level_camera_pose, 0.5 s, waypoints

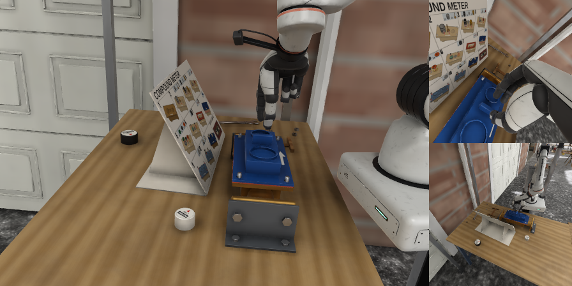R 148 303 868, 0 100 0, 5 0 100, 28, tips 21 42 176, 34 91 178, 9 91 178, -14 58 92, -30 56 84. Base. Camera 516, 2 40 92, 100 -6 0
R537576467500600500505500600028t500500500i500500500m500500500r500500500l500500500 B500500500

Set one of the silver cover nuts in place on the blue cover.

R540574467500600500505500600028i499500500r500500501l501500501
